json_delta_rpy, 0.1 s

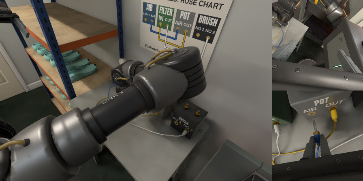R 545 -312 68, 39 -16 -91, -36 -93 1, 14. L 321 75 462, -24 -83 -50, -96 13 24, 110. Camera 82 -489 631, 69 31 -66, 43 -90 2

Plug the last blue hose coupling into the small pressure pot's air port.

{"right": {"position": {"x": 2.8, "y": -0.9, "z": -2.5}, "grip": 0.00}}
